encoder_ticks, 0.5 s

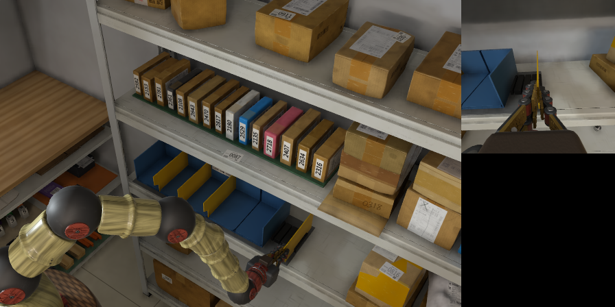R joints 36 48 56 56 -44 -54 15, 742 -322 86, 93 2 -36, 2 -100 -1, 2. Torso joints 395. Base. Camera -233 -797 1483, 61 43 -67, 58 -81 0
2458,2597,2687,2681,1547,1430,2218,2,395,0,0,2048

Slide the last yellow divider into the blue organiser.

2547,2493,2771,2800,1497,1340,2151,0,395,0,0,2048
